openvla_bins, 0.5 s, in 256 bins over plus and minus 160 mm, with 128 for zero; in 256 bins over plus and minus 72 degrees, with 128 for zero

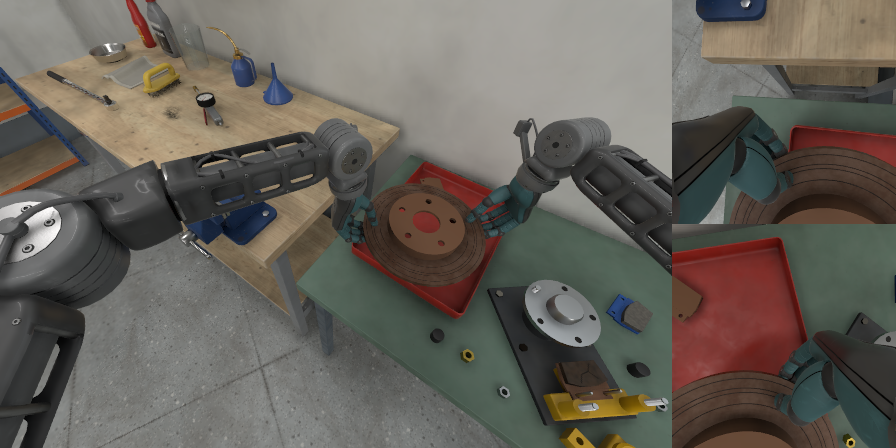R 299 -9 602, -72 45 53, 69 41 59, 7, tips 15 43 121, 23 66 125, 6 65 127, -12 70 123. L 77 -1 595, 73 39 57, 69 -47 -56, 7, tips 14 -42 121, 20 -64 126, 4 -63 126, -13 -68 123. Base. Camera 624, 0 -61 -79

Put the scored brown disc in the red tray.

128 128 128 128 128 128 0 128 128 128 128 128 128 128 128 128 128 128 128 128 128 128 128 128 128 0 128 128 128 128 128 128 128 128 128 128 128 128 137 143 133
